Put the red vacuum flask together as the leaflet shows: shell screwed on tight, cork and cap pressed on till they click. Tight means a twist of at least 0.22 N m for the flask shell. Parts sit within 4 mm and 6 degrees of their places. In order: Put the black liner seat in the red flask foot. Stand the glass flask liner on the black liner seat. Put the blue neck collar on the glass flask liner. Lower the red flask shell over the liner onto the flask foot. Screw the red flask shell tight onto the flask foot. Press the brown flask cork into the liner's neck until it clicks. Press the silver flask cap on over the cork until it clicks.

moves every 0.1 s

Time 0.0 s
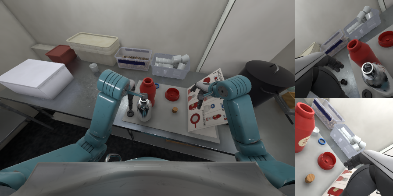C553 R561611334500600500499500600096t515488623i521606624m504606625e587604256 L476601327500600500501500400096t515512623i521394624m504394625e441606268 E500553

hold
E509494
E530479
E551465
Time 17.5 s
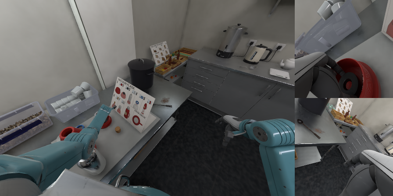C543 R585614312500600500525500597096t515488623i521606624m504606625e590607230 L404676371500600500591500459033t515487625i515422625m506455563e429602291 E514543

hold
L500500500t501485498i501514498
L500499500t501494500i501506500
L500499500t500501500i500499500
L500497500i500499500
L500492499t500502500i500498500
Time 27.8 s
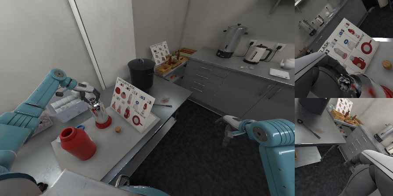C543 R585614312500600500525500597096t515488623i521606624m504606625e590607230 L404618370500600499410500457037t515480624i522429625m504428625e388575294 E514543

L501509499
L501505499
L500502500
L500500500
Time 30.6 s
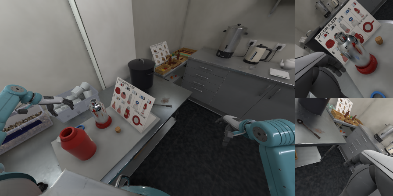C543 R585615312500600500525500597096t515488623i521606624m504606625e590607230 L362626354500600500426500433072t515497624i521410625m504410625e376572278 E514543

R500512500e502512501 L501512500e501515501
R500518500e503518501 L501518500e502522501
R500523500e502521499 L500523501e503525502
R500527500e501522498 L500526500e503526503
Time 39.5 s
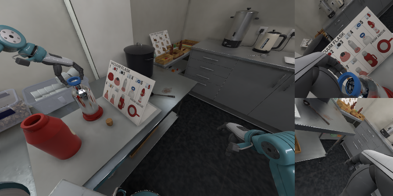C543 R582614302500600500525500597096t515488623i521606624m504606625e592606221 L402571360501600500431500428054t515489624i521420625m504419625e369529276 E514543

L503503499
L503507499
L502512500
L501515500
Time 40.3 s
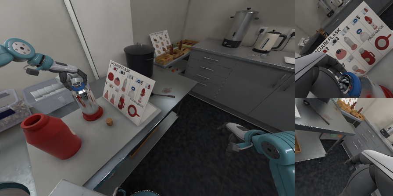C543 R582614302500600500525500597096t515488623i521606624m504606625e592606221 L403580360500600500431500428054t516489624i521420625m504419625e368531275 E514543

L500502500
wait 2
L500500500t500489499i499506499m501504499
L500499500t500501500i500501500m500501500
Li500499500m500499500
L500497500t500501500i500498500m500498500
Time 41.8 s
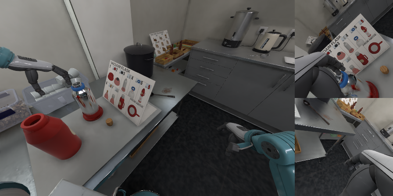C543 R582614302500600500525500597096t515488623i521606624m504606625e592607221 L398564334500600501438501422081t515502624i521406625m504405625e366559265 E514543

L486502442499493500500e507540474
L487503443498491500500e503526466
L488505447498490501500e501516458
L490507453499489501500e502511456
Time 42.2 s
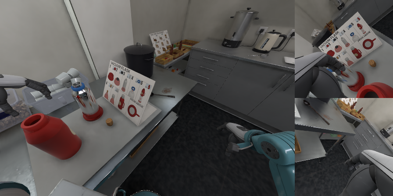C543 R582614302500600500525500597096t515488623i521606624m504606625e592606221 L392566311500600501449501414081t515502624i521405625m504405625e368573251 E514543

L493509468499489500500e503508464
L497510484499491500500e504506478
L499507495e502502489
L500502498499499500500
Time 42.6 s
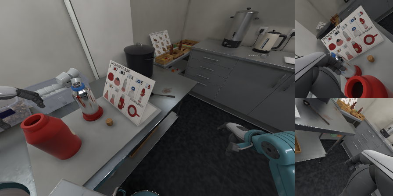C543 R582614302500600500525500597096t515488623i521606624m504606625e592606221 L391569304500600501459501409081t515502624i521405625m504405625e370576239 E514543

L500500499
hold
L500502501t500497500i500503500m500503500
L500508501t500495500i500505500m500505500e501500491
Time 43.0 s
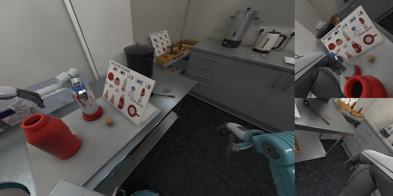C543 R582614302500600500525500597096t515488623i521606624m504606625e592606221 L391570304500600500459500409079t515500624i521407625m504406625e370576239 E514543

L499515501i500505500e502500484
L499519500t500495500i500505500m500505500e505504484
L500519500t500496500i500505500m500505500
L501514500500500500500t500495500i500505500m500505500
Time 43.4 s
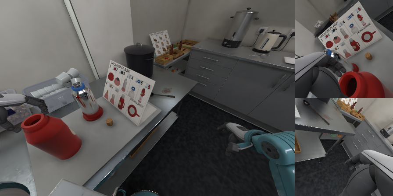C543 R582614302500600500525500597096t515488623i521606624m504606625e592606221 L391577304500600500459500409068t516495624i521413625m504412625e371578233 E514543

L500509500t499496500i500505500m500505500
L500505500t499496500i500499500m500505500
L500503500t500493500i500504500m500502500
Lt501477498i500514499m500506499
L499502500t503463494i499524497m500511498
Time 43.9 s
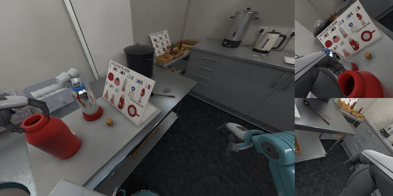C543 R582614302500600500525500597096t515488623i521606624m504606625e592606221 L391579304500600500459500409061t515492624i521415625m504415625e372579232 E514543

Lt503460492i499526496m500513497
L500501500t503459490i499528495m501515497
L500497500
L500491500500501500500
L502479504500503500500
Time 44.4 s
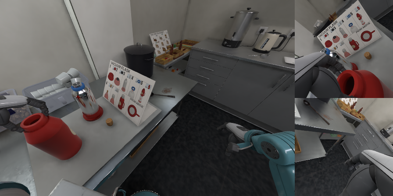C543 R582614302500600500525500597096t515488623i521606624m504606625e592606221 L391578304500600500458500409060t516491625i522416625m504415625e372578233 E514543

L504468507501504499500
L507459512504505498500
L508454515507506496500
L510451518507505496500
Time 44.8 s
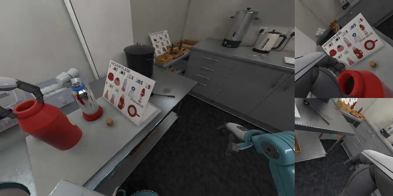C543 R582614302500600500525500597096t515488623i521606624m504606625e592606221 L394561309503600505451506413060t516491624i522416625m504415625e366569243 E514543

L511451520505503497500
L511451522504502498500
L511451523503501499500
L510451523502499499500
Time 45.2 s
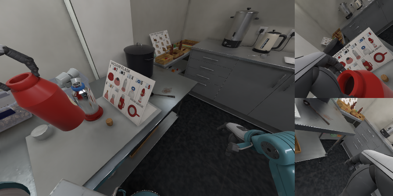C543 R582614302500600500525500597096t515488623i521606624m504606625e592606221 L398540319507599510449512415060t516491624i522416625m504415625e363553257 E514543

L510451524501497500500
L509452526501495500500
L508454529500493501500
L505459534499491501500
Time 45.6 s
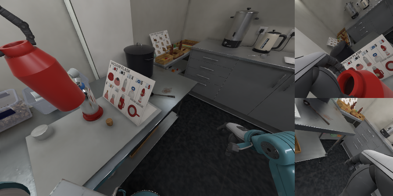C543 R582614302500600500525500597096t515488623i521606624m504606625e592606221 L402520330506599511455512412060t516491624i522416625m504415625e366533269 E514543

L503464538499490501500
L501473542499490501500
L500483544498490502500e522471523
L499494542497492502500
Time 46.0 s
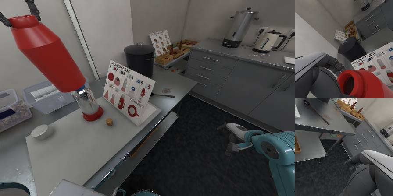C543 R582614302500600500525500597096t515488623i521606624m504606625e592606221 L403508345504600509466509406060t516491624i522416625m504415625e374516279 E514543

L498502536497494501500
L498507527498496501500
L498511518497497502500
L499510510497498502500
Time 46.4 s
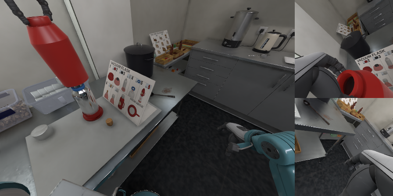C543 R582614302500600500525500597096t515488623i521606624m504606625e592606221 L402510360501600503474503403060t516491624i522416625m504415625e381511285 E514543

L500506505497499501500
L500502501
hold
hold
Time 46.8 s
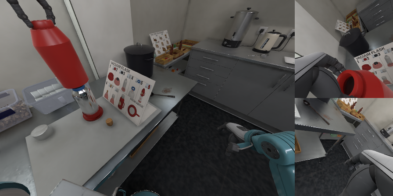C543 R582614302500600500525500597096t515488623i521606624m504606625e592606221 L402512361500600500475500403060t516491624i522416625m504415625e381511286 E514543

hold
L497508499500492500500
L495517499500483500500
L496521498500474500500
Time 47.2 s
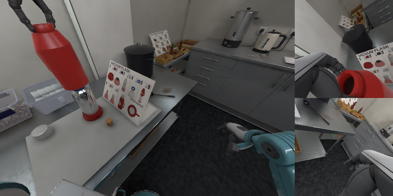C543 R582614302500600500525500597096t515488623i521606624m504606625e592606221 L401516361500600500487500401060t516491624i522416625m504415625e379513285 E514543

L499521498500467501500
L501521499500463501500e498506501
L502522499500462500500
L501523499500461499500
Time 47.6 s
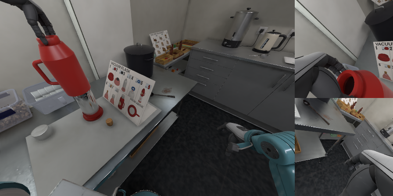C543 R582614302500600500525500597096t515488623i521606624m504606625e592606221 L401526360500600500539500408060t516491624i522416625m504415625e378516285 E514543

L501522500500461500500
L502521500500462500500e513488509
L502522500500462500500e517481508
L501522499500462500500e521476508
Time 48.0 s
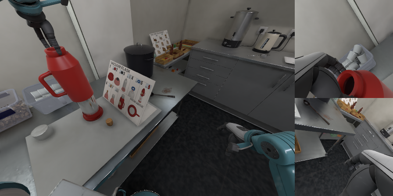C543 R582614302500600500525500597096t515488623i521606624m504606625e592606221 L401535360500600500583500444060t516491624i522416625m504415625e383511288 E514543

L501521499500462500500e526474510
L501521500500462500500e531475512
L501521500501462500500e532481515
L501521501501462501500
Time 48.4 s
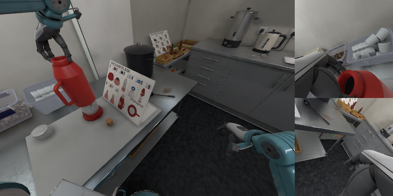C543 R582614302500600500525500597096t515488623i521606624m504606625e592606221 L401545360500600500600500497060t516491624i522416625m504415625e395501293 E514543

L500522501500462500500
L500523500500462500500
L501522500500463500500
L501520500500468501500e521512519
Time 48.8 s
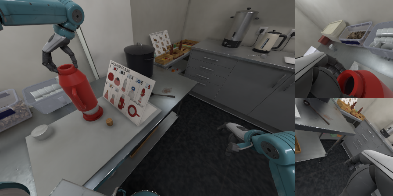C543 R582614302500600500525500597096t515488623i521606624m504606625e592606221 L402555360500600500586500552060t516491624i522416625m504415625e405506303 E514543

L501519501500475501500e518510514
L501518501500486500500e509509509
L500517500e500507504
L499510499e498502500
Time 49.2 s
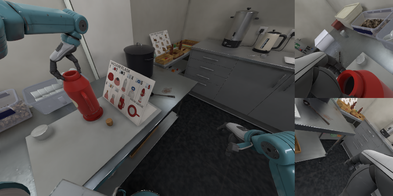C543 R582614302500600500525500597096t515488623i521606624m504606625e592606220 L402564360500600500571500571060t516491624i522416625m504415625e409510308 E514543

L500503499
hold
hold
L501500501
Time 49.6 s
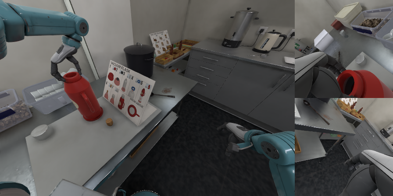C543 R582614302500600500525500597096t515488623i521606624m504606625e592606221 L402564360500600500571500570060t516491624i522416625m504415625e409509308 E514543

L502503502
L502507501
L500511500
L497514500
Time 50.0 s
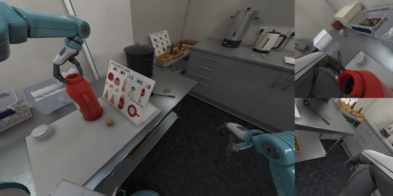C543 R582614302500600500525500597096t515488623i521606624m504606625e592606221 L402568361500600500571500570060t516491624i522416625m504415625e409511308 E514543

L496515502501499499500
L497513501
L499508500500503500500
L500504500500519500500
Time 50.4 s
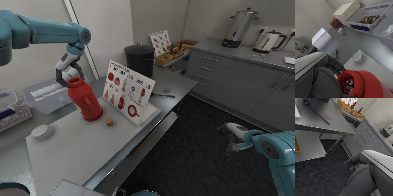C543 R582614302500600500525500597096t515488623i521606624m504606625e592606221 L401573361500600500572500570060t516490624i521416625m504415625e408513309 E514543

L501502501500536500500
L500502500500547500500
L500502500501553500500
L500502500501555500500
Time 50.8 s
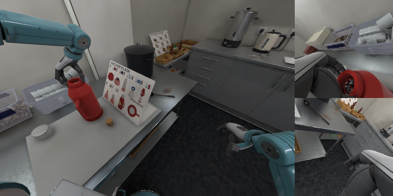C543 R582614302500600500525500597096t515488623i521606624m504606625e592606221 L401573361500600500597500523060t516491624i521416625m504415625e398506300 E514543

L500502500500555500500
L500502500500555500500
L500502500500556500500e454527463
L500502499500556500500
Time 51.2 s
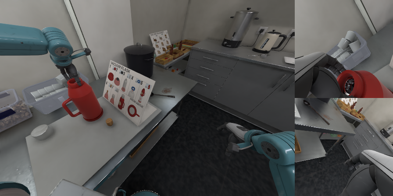C543 R582614302500600500525500597096t515488623i521606624m504606625e592606221 L402573361500600500577500436060t516491624i521416625m504415625e380511285 E514543

L499502499500555500500
L499502499500553500500
L499502500500551500500
L499502500500549500500
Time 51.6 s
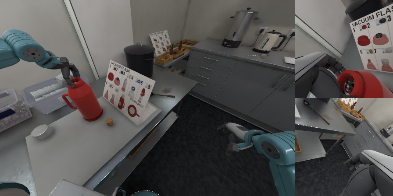C543 R582614302500600500525500597096t515488623i521606624m504606625e592606221 L402573360500600500508500400060t516491624i521416625m504415625e367531273 E514543

L499502500500547500500
L498502499500547500500
L498502499500546500500
L497502500500546500500
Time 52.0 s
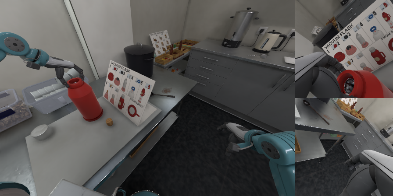C543 R582614302500600500525500597096t515488623i521606624m504606625e592606221 L402573360500600500442500419060t516490624i522416625m504415625e367531273 E514543

L497502500499547500500
L498502501499548500500
L498502501500550500500
L499502501500553500500
